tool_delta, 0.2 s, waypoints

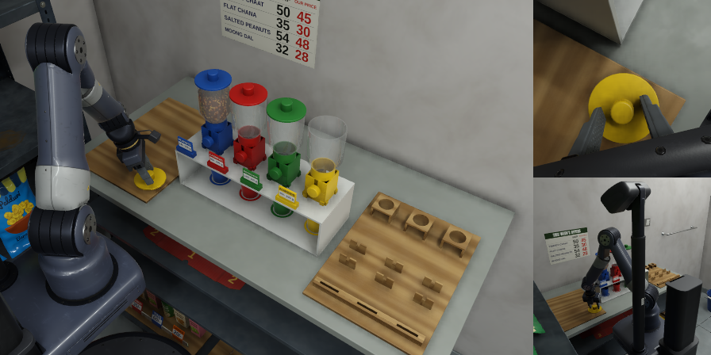R -336 1016 1077, 27 96 4, 17 -1 -99, 48. Base. Camera 1053, 0 69 72, 100 -1 0

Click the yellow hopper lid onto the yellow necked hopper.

R501500500500500500466 B500500500
